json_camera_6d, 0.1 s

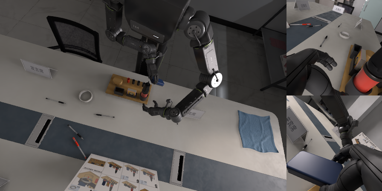R 72 -109 914, -3 63 77, 29 75 -60, 47, tips 12 9 104, 19 69 105, 5 69 105, -9 35 47, -18 35 43. L 38 53 881, -29 -47 83, 93 -35 12, 58, tips 13 -4 105, 20 -75 105, 5 -75 105, -8 -33 55, -18 -33 50. Base. Camera 935, 14 -39 -91
{"right": {"position": [0.072, -0.109, 0.914], "rotation": [0.957, -0.205, 0.205, 0.288, 0.745, -0.601], "gripper": 0.047, "thumb": [0.012, 0.009, 0.104], "index": [0.019, 0.069, 0.105], "middle": [0.005, 0.069, 0.105], "ring": [-0.009, 0.035, 0.047], "little": [-0.018, 0.035, 0.043]}, "left": {"position": [0.038, 0.053, 0.881], "rotation": [-0.236, -0.807, -0.541, 0.927, -0.355, 0.124], "gripper": 0.058, "thumb": [0.013, -0.004, 0.105], "index": [0.020, -0.075, 0.105], "middle": [0.005, -0.075, 0.105], "ring": [-0.008, -0.033, 0.055], "little": [-0.018, -0.033, 0.050]}, "base": [0.000, 0.000, 0.000]}

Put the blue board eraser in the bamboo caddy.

{"right": {"position": [0.029, -0.116, 0.902], "rotation": [0.890, -0.238, 0.388, 0.438, 0.682, -0.586], "gripper": 0.032, "thumb": [0.014, 0.027, 0.102], "index": [0.019, 0.059, 0.104], "middle": [0.005, 0.061, 0.103], "ring": [-0.009, 0.035, 0.047], "little": [-0.018, 0.035, 0.043]}, "left": {"position": [0.038, 0.053, 0.881], "rotation": [-0.237, -0.807, -0.541, 0.927, -0.355, 0.123], "gripper": 0.058, "thumb": [0.013, -0.004, 0.105], "index": [0.020, -0.075, 0.105], "middle": [0.005, -0.075, 0.105], "ring": [-0.008, -0.034, 0.056], "little": [-0.018, -0.033, 0.050]}, "base": [0.000, 0.000, 0.000]}
